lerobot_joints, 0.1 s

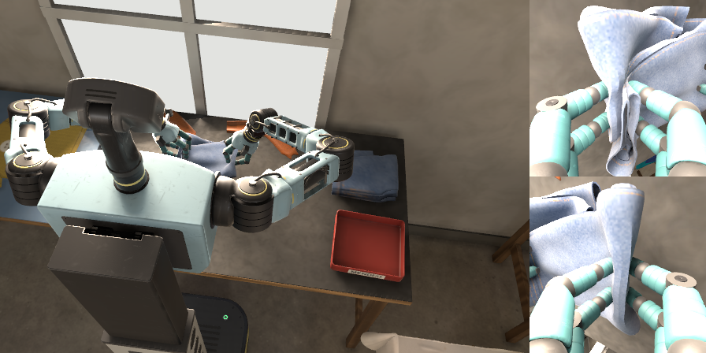R joints 73 46 -99 93 -81 50 -51, 476 -117 873, 0 46 -89, 0 -89 -46, 3, tips 17 -8 130, 19 11 130, -19 12 131, -19 -9 131. L joints 71 37 -97 91 -88 50 -42, 473 50 873, 0 -46 -89, -1 -89 46, 10, tips 18 15 130, 19 -11 129, -19 -11 128, -19 14 131. Torso joints 760. Base. Camera -411 -304 2048, 57 5 -82, 12 -99 2
{"right_j1.pos": 73.0, "right_j2.pos": 46.4, "right_j3.pos": -99.0, "right_j4.pos": 93.0, "right_j5.pos": -81.4, "right_j6.pos": 50.2, "right_j7.pos": -51.4, "right_grip.pos": 3, "right_thumb_x.pos": 17.5, "right_thumb_y.pos": -7.9, "right_thumb_z.pos": 130.2, "right_index_x.pos": 18.6, "right_index_y.pos": 11.4, "right_index_z.pos": 130.3, "right_middle_x.pos": -18.6, "right_middle_y.pos": 11.6, "right_middle_z.pos": 130.6, "right_ring_x.pos": -18.6, "right_ring_y.pos": -8.6, "right_ring_z.pos": 131.1, "left_j1.pos": 71.2, "left_j2.pos": 37.2, "left_j3.pos": -96.8, "left_j4.pos": 91.3, "left_j5.pos": -87.5, "left_j6.pos": 50.4, "left_j7.pos": -42.2, "left_grip.pos": 9, "left_thumb_x.pos": 18.2, "left_thumb_y.pos": 15.0, "left_thumb_z.pos": 129.7, "left_index_x.pos": 18.6, "left_index_y.pos": -10.8, "left_index_z.pos": 128.5, "left_middle_x.pos": -18.6, "left_middle_y.pos": -11.2, "left_middle_z.pos": 127.6, "left_ring_x.pos": -18.6, "left_ring_y.pos": 14.4, "left_ring_z.pos": 130.8, "t1.pos": 760.3, "forward.pos": 0.0, "left.pos": 0.0, "turn_left.pos": 0.0}

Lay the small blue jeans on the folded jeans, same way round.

{"right_j1.pos": 74.3, "right_j2.pos": 47.2, "right_j3.pos": -98.6, "right_j4.pos": 94.2, "right_j5.pos": -81.1, "right_j6.pos": 51.7, "right_j7.pos": -50.6, "right_grip.pos": 0, "right_thumb_x.pos": 18.4, "right_thumb_y.pos": 19.7, "right_thumb_z.pos": 112.5, "right_index_x.pos": 18.6, "right_index_y.pos": -26.5, "right_index_z.pos": 102.2, "right_middle_x.pos": -18.6, "right_middle_y.pos": -26.6, "right_middle_z.pos": 102.5, "right_ring_x.pos": -18.6, "right_ring_y.pos": 30.9, "right_ring_z.pos": 100.0, "left_j1.pos": 72.3, "left_j2.pos": 38.1, "left_j3.pos": -96.3, "left_j4.pos": 92.6, "left_j5.pos": -87.1, "left_j6.pos": 51.7, "left_j7.pos": -41.6, "left_grip.pos": 0, "left_thumb_x.pos": 18.4, "left_thumb_y.pos": -11.1, "left_thumb_z.pos": 115.2, "left_index_x.pos": 18.6, "left_index_y.pos": 22.8, "left_index_z.pos": 105.0, "left_middle_x.pos": -18.6, "left_middle_y.pos": 18.9, "left_middle_z.pos": 107.4, "left_ring_x.pos": -18.6, "left_ring_y.pos": -25.1, "left_ring_z.pos": 102.9, "t1.pos": 760.4, "forward.pos": 0.0, "left.pos": -0.1, "turn_left.pos": 0.0}
